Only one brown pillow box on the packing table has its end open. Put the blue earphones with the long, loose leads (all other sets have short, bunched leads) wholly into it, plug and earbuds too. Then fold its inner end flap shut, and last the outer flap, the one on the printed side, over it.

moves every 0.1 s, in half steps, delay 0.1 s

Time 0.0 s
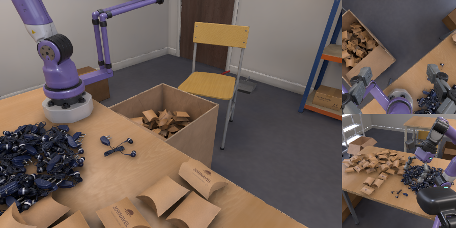C532 R474514432550586505518496402082

hold
R506506493501504504500
R514516486503508507500
R525530471506516515500
R536546454509524522500
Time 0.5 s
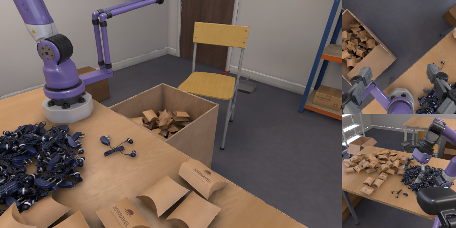C532 R477518429545589504511499401082

R537560441510530526500
R533570431513536527500
R527574425513538529500
R517578423512538532489
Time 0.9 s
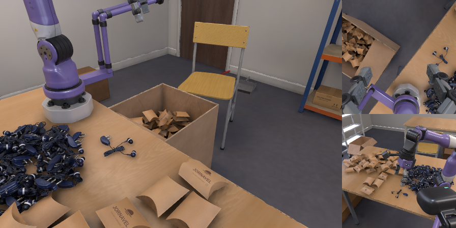C532 R485533415525597505485509402082

R506580422512538532500
R497582426513538529477
R487584428513538529500
R478586431513536529465
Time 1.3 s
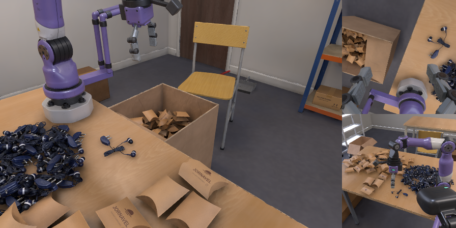C532 R484552398504599513456513411076

R469586437513536529500
R460586441514536531476
R450586449514536531500
R442584456514536531493
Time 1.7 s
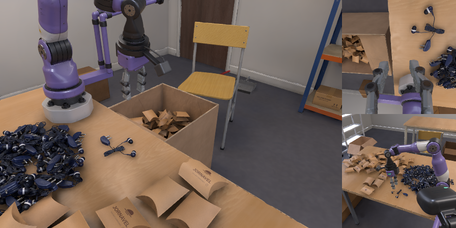C532 R475572385487596526431510429034

R439578466513532529500
R439570476514528525500
R451554485510522520500
R467536492506514515500
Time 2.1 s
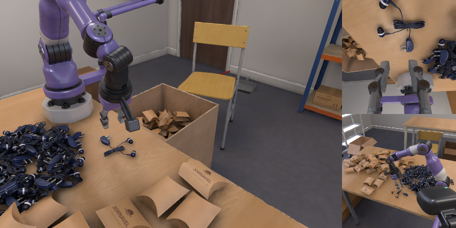C532 R463587380477588541416503446031

R481520496504508509500
hold
R497500499
hold
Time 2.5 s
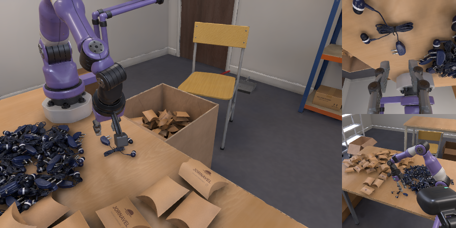C532 R460589379475586543414500449031

hold
R501506502
R499514503500498500500
R495524504500496500500
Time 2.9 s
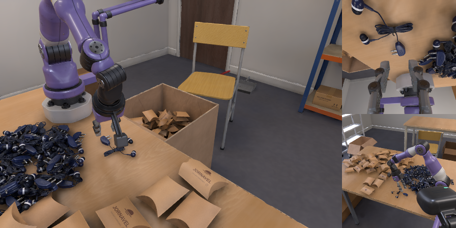C532 R460591380474587543414500449031

R493532505500494500500
R493534505
R495530504500498500500
R497520503
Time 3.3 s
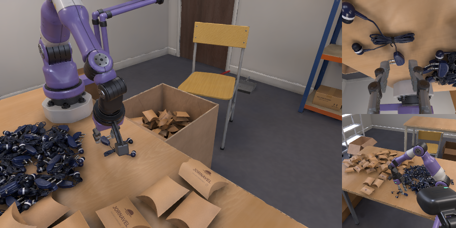C532 R458598381473586543416500446031

R497512503
R499508503
hold
hold
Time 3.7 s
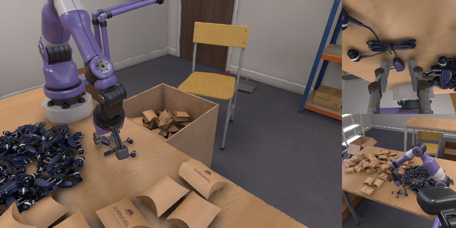C532 R458600381473586542416500446031

R500498500500498500482
hold
hold
hold
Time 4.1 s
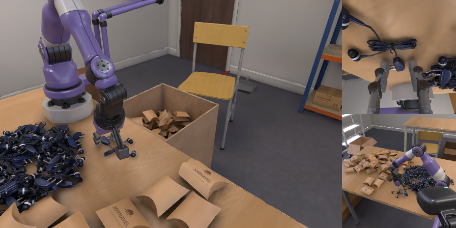C532 R458600381472586542416500445031

hold
hold
hold
hold
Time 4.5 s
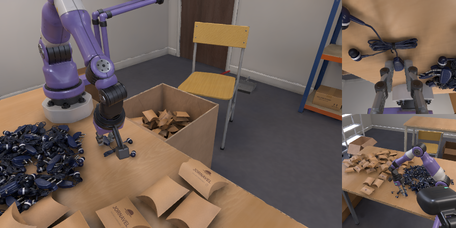C532 R458600381473586542416500445016

R500500500500500500495
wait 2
R500496500500502500500
R500492504500506500500
R499490513500522500500
R498488522500540500500
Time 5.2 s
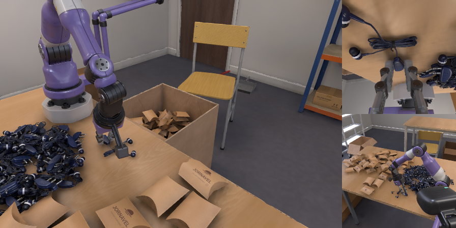C532 R458599382474586543414500449016

R498488529500556500500
R504492533500566500500
R510496532500568500500
R515498528502570499500
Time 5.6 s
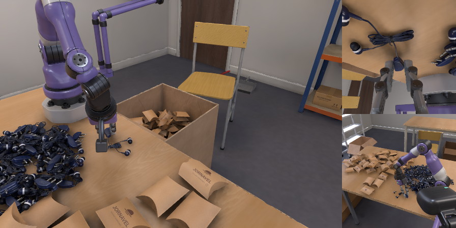C532 R459597388495587549400500491016

R520500524502570499500
R524500523500570500500
R526500518500570500500
R530500512502570499500
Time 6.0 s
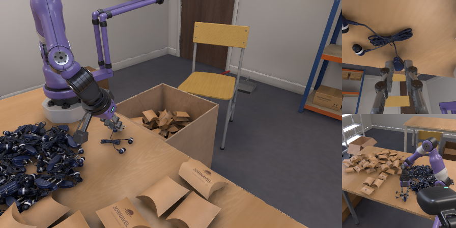C532 R463596394522587545410500543016

R533500508502570499500
R534500504500570500500
R533498496500568500500
R535498491500568500500
